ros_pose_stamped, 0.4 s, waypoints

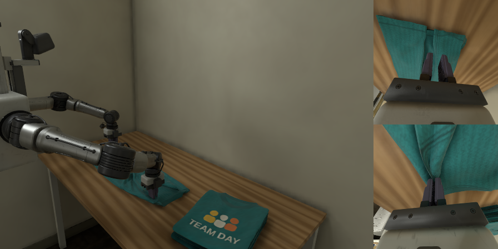R 431 -460 38, 0 0 -100, 99 -15 0, 3. L 591 65 101, 0 0 -100, 99 -13 0, 16. Base. Camera -271 -1211 690, 75 60 -29, 63 -77 3
right_pose: {position: {x: 0.4309, y: -0.4602, z: 0.0385}, orientation: {x: 0.759, y: 0.651, z: 0.001, w: 0.002}}
right_gripper: {position: 0.0030}
left_pose: {position: {x: 0.5913, y: 0.0647, z: 0.1011}, orientation: {x: -0.752, y: -0.659, z: 0.000, w: 0.002}}
left_gripper: {position: 0.0161}
base: {forward: 0.0000, left: 0.0000, turn_left: 0.000}

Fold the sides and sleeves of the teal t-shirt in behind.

right_pose: {position: {x: 0.4076, y: -0.4744, z: 0.0474}, orientation: {x: 0.792, y: 0.610, z: 0.001, w: 0.003}}
right_gripper: {position: 0.0040}
left_pose: {position: {x: 0.5912, y: 0.0645, z: 0.1010}, orientation: {x: -0.752, y: -0.659, z: 0.000, w: 0.002}}
